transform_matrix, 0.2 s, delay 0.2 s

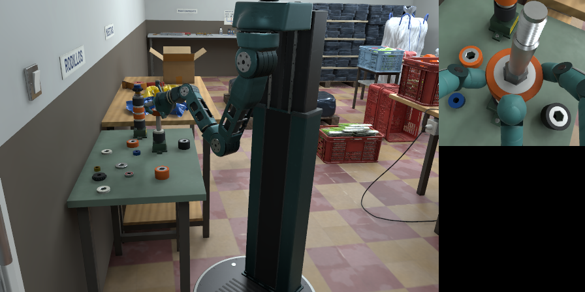R 46 -553 174, -24 -71 -67, -79 55 -29, 50, tips 0 -36 144, 36 21 155, 19 -11 99. Base. Camera 1015 725 636, -68 -64 -36, -69 73 2
matrix: -0.569 -0.786 -0.242 0.046 -0.453 0.545 -0.706 -0.553 0.686 -0.292 -0.666 0.174; gripper: 0.050; thumb: 0.000 -0.036 0.144; index: 0.036 0.021 0.155; middle: 0.019 -0.011 0.099
base: 0.000 0.000 0.000

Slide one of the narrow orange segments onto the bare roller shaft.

matrix: -0.564 -0.788 -0.247 0.046 -0.432 0.536 -0.726 -0.553 0.704 -0.303 -0.642 0.114; gripper: 0.035; thumb: 0.000 -0.033 0.144; index: 0.030 0.017 0.154; middle: 0.019 -0.010 0.099
